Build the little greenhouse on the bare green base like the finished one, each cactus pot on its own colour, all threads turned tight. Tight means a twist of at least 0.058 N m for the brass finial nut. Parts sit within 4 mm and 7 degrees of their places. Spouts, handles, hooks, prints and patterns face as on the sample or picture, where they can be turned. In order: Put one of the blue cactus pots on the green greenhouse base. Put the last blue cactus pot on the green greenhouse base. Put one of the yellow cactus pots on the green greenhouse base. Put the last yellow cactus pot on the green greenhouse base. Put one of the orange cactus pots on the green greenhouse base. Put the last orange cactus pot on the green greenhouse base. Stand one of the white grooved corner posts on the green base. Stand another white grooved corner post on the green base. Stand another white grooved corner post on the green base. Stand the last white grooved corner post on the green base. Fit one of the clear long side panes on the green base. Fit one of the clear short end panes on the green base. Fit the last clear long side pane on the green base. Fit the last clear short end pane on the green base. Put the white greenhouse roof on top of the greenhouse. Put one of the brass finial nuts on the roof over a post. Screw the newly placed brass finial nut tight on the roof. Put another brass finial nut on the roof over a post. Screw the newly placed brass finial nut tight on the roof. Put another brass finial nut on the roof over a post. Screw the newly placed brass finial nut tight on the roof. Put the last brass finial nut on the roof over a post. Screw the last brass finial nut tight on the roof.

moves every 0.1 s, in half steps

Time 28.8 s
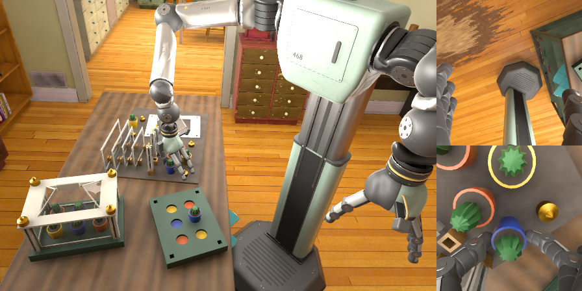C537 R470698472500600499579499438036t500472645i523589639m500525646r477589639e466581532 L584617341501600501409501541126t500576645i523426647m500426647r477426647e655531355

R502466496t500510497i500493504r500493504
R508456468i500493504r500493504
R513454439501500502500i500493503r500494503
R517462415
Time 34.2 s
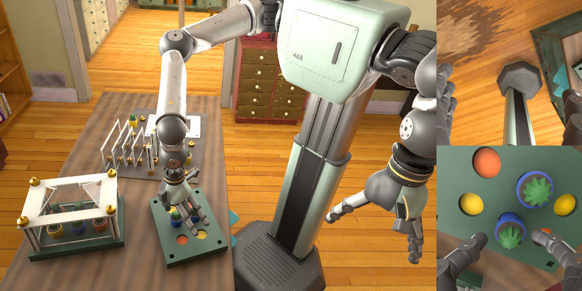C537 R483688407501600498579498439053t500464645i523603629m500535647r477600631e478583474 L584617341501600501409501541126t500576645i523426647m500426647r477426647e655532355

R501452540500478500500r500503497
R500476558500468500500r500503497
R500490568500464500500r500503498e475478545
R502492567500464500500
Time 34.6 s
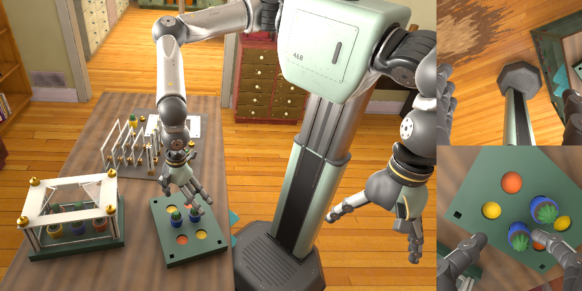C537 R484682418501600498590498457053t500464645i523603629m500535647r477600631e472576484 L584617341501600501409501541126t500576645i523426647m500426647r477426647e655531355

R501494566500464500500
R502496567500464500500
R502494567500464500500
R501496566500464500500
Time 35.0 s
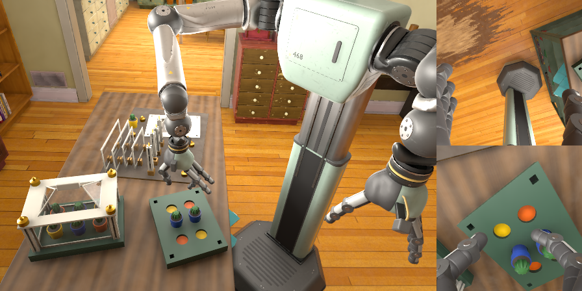C537 R484681430501600498598499480053t500464645i523602629m500535647r477602630e468573496 L584617341501600501409501541126t500576645i523426647m500426647r477426647e655531355

R502498567500464500500
R502498567500466500500
R502498567500464500500
R502498567500464500500
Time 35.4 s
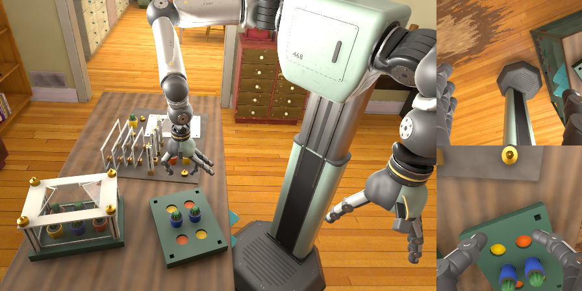C537 R484680444501600498600499507053t500464645i523602629m500535647r477602629e465571508 L584617341501600501409501541126t500576645i523426647m500426647r477426647e655531355

R502498567500464500500e494486551
R502500567500464500500e497486548 Le496498501
R502500567500464500500
R501500566500466500500
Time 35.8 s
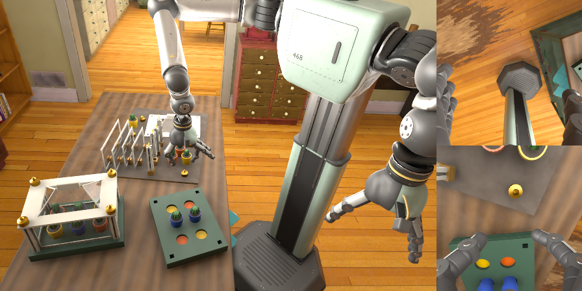C537 R484680460500600498593500537053t500464645i523602629m500535647r477602629e464568520 L584616341501600501409501541126t500576645i523426647m500426647r477426647e655531356

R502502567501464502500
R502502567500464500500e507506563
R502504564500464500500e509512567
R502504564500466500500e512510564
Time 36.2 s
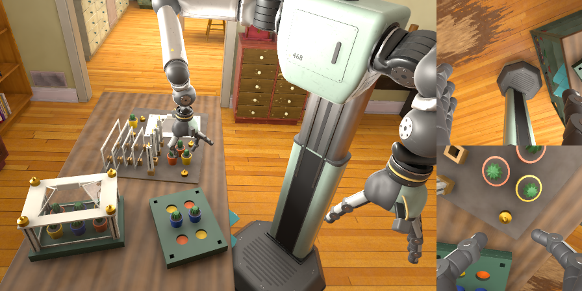C537 R484681472500600498582501558053t500464645i523602629m500535647r477602629e465569534 L584617341501600501409501541126t500576645i523426647m500426647r477426647e655531356

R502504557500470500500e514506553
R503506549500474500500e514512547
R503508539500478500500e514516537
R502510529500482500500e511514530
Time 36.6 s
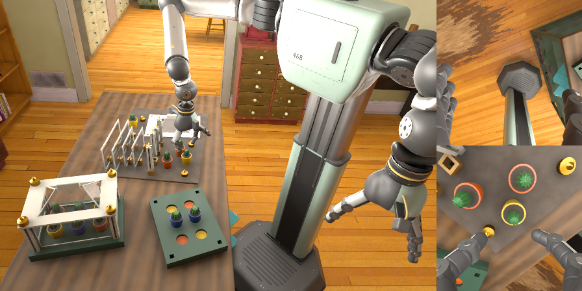C537 R484683485500600499566501576053t500464645i523602629m500535647r477602629e468571546 L584617342501600501409501541126t500576645i523426647m500426647r477426647e655531356

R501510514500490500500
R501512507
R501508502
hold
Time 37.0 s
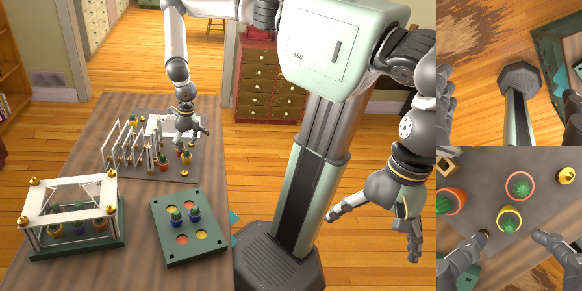C537 R484685487500600499562501578053t500464645i523602629m500535647r477602629e469573548 L584617341501600501409501541126t500576645i523426647m500426647r477426647e655531355

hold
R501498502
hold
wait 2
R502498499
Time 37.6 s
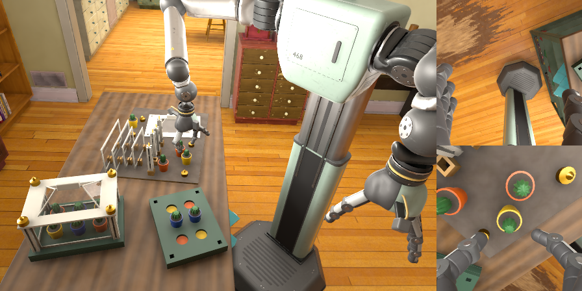C537 R484685487500600499562501578053t500464645i523602629m500535647r477602629e469573548 L584617341501600501409501541126t500576645i523426647m500426647r477426647e655531356

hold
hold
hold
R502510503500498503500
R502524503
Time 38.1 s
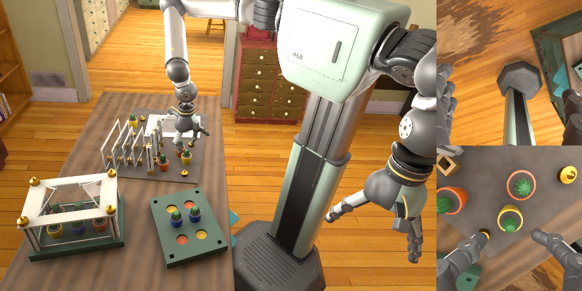C537 R484686486499600499562501579053t500464645i523602629m500535647r477602629e469573547 L584617341501600501409501541126t500576645i523426647m500426647r477426647e655531356

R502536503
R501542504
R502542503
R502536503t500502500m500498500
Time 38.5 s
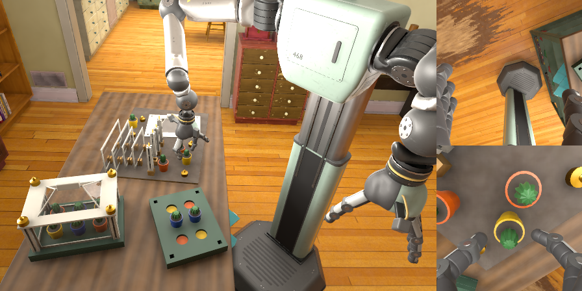C537 R484694487499600499562501579053t500464645i523602629m500535647r477602629e469577544 L584617341501600501409501541126t500576645i523426647m500426647r477426647e655531356

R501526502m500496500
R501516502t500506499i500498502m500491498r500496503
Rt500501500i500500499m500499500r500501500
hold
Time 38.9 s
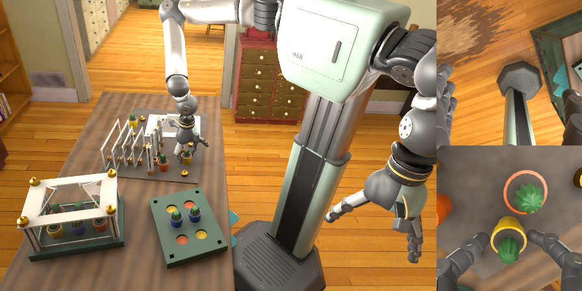C537 R484699487499600499562501579045t500467644i523602630m500529646r477600631e468579543 L584617341501600501409501541126t500576645i523426647m500426647r477426647e655531356

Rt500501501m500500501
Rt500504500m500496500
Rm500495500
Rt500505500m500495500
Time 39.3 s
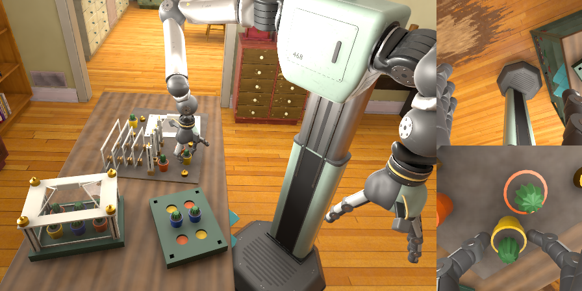C537 R484699487499600499562501579043t500468645i523599633m500529647r477602629e469579543 L584617341501600501409501541126t500576645i523426647m500426647r477426647e655531356

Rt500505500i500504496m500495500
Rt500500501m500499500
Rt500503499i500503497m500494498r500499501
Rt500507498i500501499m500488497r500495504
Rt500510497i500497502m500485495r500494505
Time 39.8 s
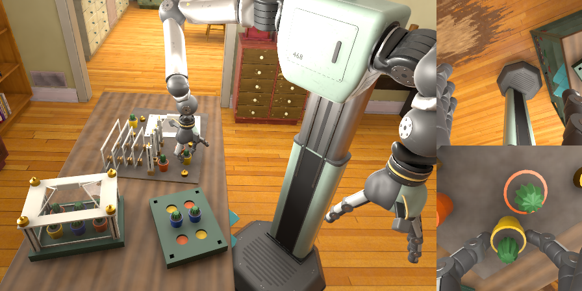C537 R484699487499600499562501579037t500471645i523597634m500525646r477601630e468579543 L584617341501600501409501541126t500576645i523426647m500426647r477426647e655531356

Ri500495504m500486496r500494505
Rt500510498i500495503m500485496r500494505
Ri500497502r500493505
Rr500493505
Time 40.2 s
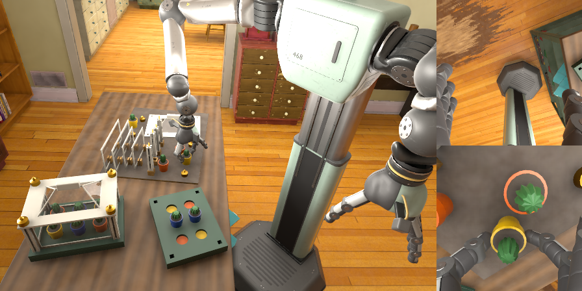C537 R484699487499600499562501579036t500472645i523588641m500525646r477592637e469579543 L584617341501600501409501541126t500576645i523426647m500426647r477426647e655531356

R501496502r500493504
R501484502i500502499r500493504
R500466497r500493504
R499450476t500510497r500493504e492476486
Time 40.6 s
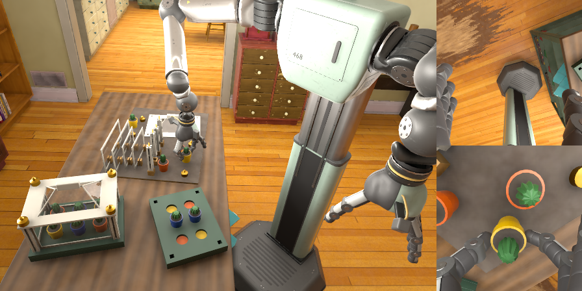C537 R484694486499600499562502579036t500472645i523588640m500525646r477584642e469578544 L584617341501600501409501541126t500576645i523426647m500426647r477426647e655531356

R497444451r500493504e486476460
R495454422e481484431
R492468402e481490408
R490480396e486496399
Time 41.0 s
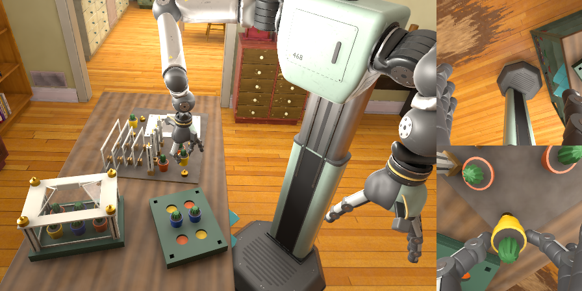C537 R483685468499600499561501579035t500472645i523589640m500525647r477579645e465574531 L584617341501600501409501541126t500576645i523426647m500426647r477426647e655531356

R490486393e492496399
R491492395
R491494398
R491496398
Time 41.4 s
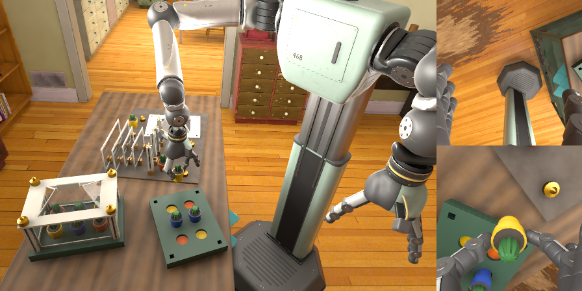C537 R480684445500600499562501579035t500472645i523589640m500525647r477578645e465574509 L584617341501600501409501541126t500576645i523426647m500426647r477426647e655531356

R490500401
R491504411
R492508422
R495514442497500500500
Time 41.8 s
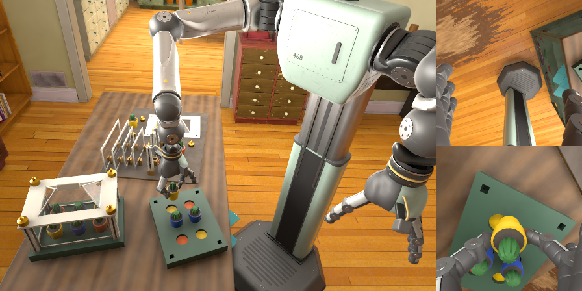C537 R479686425500600499561501579035t500472645i523589640m500525647r477578645e469576491 L584617341501600501409501541126t500576645i523426647m500426647r477426647e655531356

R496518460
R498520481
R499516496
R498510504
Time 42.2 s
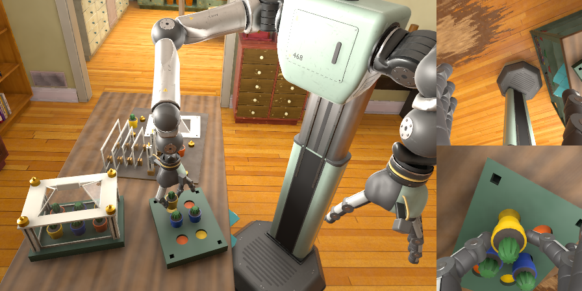C537 R478690421500600498561501579035t500472645i523589640m500525647r477578645e472580486 L584617341501600501409501541126t500576645i523426647m500426647r477426647e655531356

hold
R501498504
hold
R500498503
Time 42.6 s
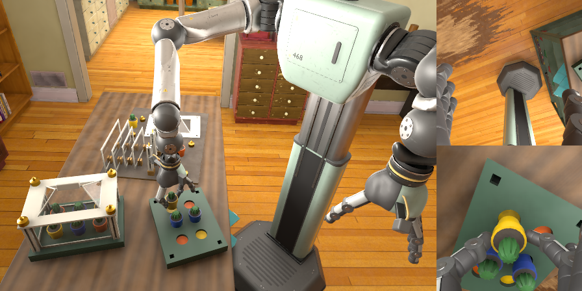C537 R478690421500600498561501579035t500472645i523589640m500525647r477578645e472580486 L584617341501600501409501541126t500576645i523426647m500426647r477426647e655531356

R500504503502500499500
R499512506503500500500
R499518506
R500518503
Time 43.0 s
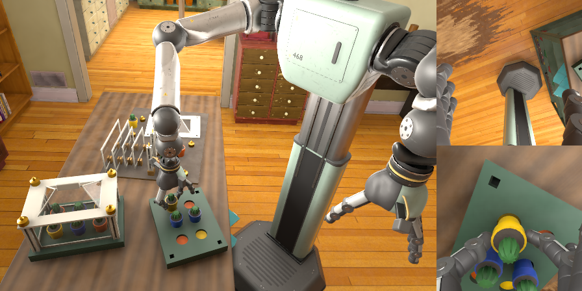C537 R478693422500600499562500579035t500472645i523589640m500525647r477578645e473581485 L584617341501600501409501541126t500576645i523426647m500426647r477426647e655531356

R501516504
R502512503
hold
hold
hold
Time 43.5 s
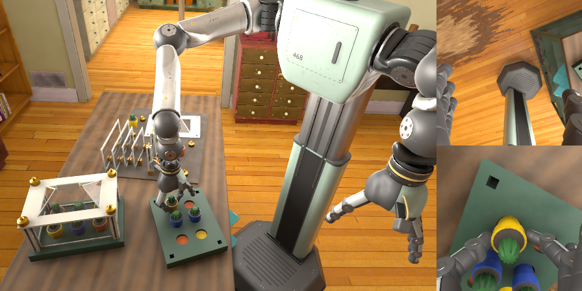C537 R478695422500600499561501579035t500472645i523589640m500525647r477578645e473583484 L584617341501600501409501541126t500576645i523426647m500426647r477426647e655531356

R500500503t500507499m500488497
R500500503500502500500t500502499m500496499
Rt500499500m500501500
R500500503500500500500
R500500503500498500500t500499500
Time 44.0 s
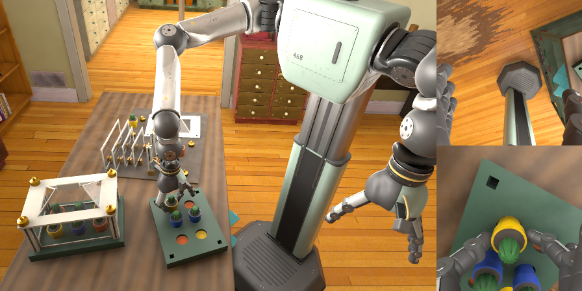C537 R478695422500600500562500578038t500471645i523589640m500527647r477578645e473583484 L585617341501600501409501541126t500576645i523426647m500426647r477426647e655531356

Rt500499500m500501500
Rt500497500m500503500
Rt500492500i500504497m500508500r500508496
Rt500493500i500507495r500514492
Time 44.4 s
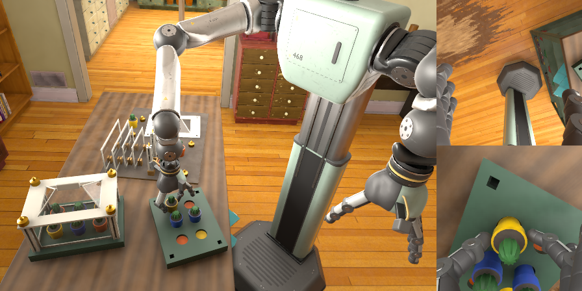C537 R478696422500600500561500579044t500468645i523590640m500530647r477580645e473583484 L584617341501600501409501541126t500576645i523426647m500426647r477426647e655531356

Rt500495500i500510492m500505500r500517489
R501498504i500507494r500515489
Ri500504496r500511491
Ri500504497r500507494
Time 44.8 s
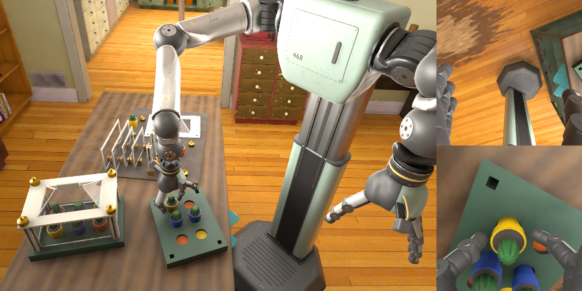C537 R478695422500600500561500579053t500464645i523595635m500535647r477598633e473583484 L584617341501600501409501541126t500576645i523426647m500426647r477426647e655531356

Rr500504497
hold
Ri500504497
R501488504i500504496
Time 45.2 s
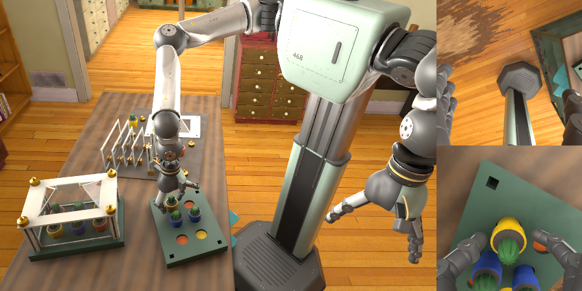C537 R478695422500600500561500579054t500464645i523599632m500535647r477602629e473583484 L584617341501600501409501541126t500576645i523426647m500426647r477426647e655531356

R501472504e496480498
R499452506
R497430512500504500500
R486424534499508498500
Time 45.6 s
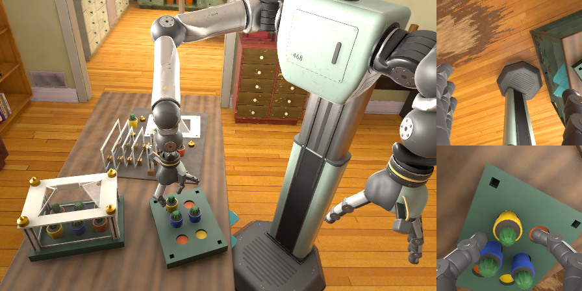C537 R478686423500600500562501578054t500464645i523602629m500535647r477602630e471577487 L584617341501600501409501541126t500576645i523426647m500426647r477426647e655531356

R471436563499514498500
R462454584502516499500
R458462592502518499500
R457466595500518500500
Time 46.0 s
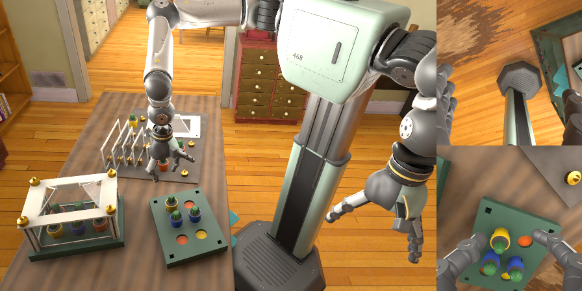C537 R470674438500600499571500570054t500464645i523602629m500535647r477602630e465570505 L584617341501600501409501541126t500576645i523426647m500426647r477426647e655531356

R457470595500518500500e491476591
R458472592500518500500
R458474592500518500500
R459478593502516499500
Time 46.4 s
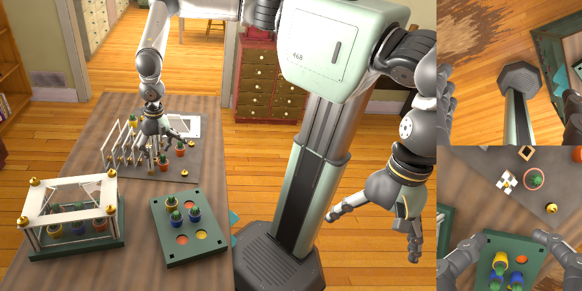C537 R460668459500600499580501560054t500464645i523602629m500535647r477602630e464566526 L584617341501600501409501541126t500576645i523426647m500426647r477426647e655531356

R457478595502516499500
R456480593500518500500
R456482593500518500500
R457484595500518500500
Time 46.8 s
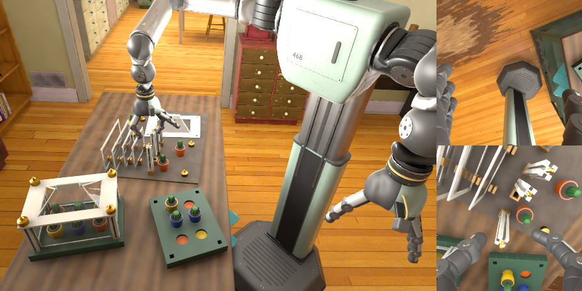C537 R450664479500600499587500549054t500464645i523602629m500535647r477602630e468565545 L584617341501600501409501541126t500576645i523426647m500426647r477426647e655531356

R457486595501518502500e525494564
R457488595501518502500
R456488596500518500500
R456492596500518500500
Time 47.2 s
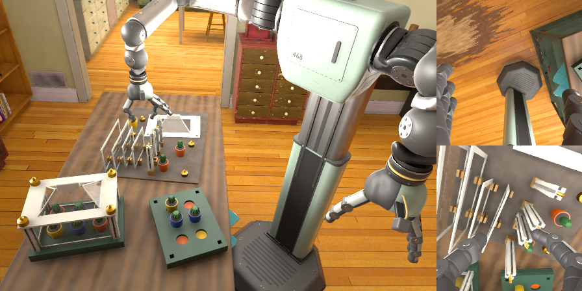C537 R442662497500600499592501539054t500464645i523602629m500535647r477602630e474564560 L584617342501600501409501541126t500576645i523426647m500426647r477426647e655531356

R457494595501518502500
R457498595501518502500
R457500595500516500500
R457506595500516500500
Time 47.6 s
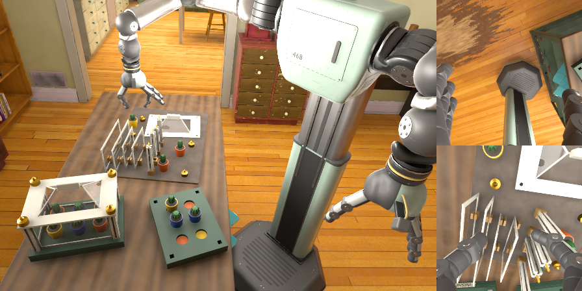C537 R432661518500600499597501526054t500464645i523602629m500535647r477602630e480566570 L584617342501600501409501541126t500576645i523426647m500426647r477426647e655531356

R458512592501518502500
R459524591501518502500
R462536584501518502500
R471550566501516502500
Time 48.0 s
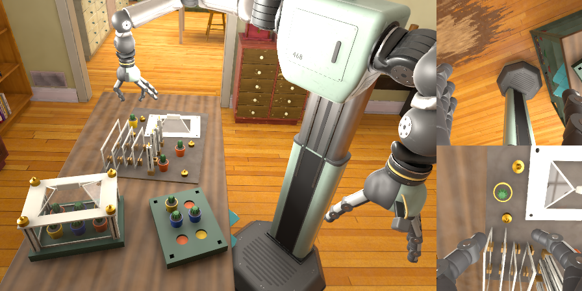C537 R421667540500600499599500511054t500464645i523602629m500535647r477602630e482568572 L584617342501600501409501541126t500576645i523426647m500426647r477426647e655531356

R482560542501514502500
R492562522500510500500
R498556507e485508474
R503542500
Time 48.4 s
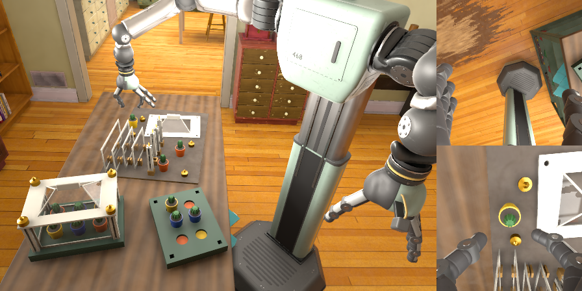C537 R418681546500600499600500504054t500464645i523602629m500535647r477602630e479570567 L584617342501600501409501541126t500576645i523426647m500426647r477426647e655531356

R503526498500500503500
R506516501
hold
hold
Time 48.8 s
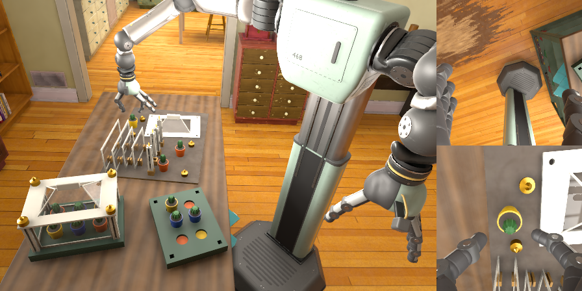C537 R418685546499600499600501504054t500464645i523602629m500535647r477602630e478571566 L584617342501600500409501541126t500576645i523426647m500426647r477426647e655531356

hold
hold
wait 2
R503496498
hold
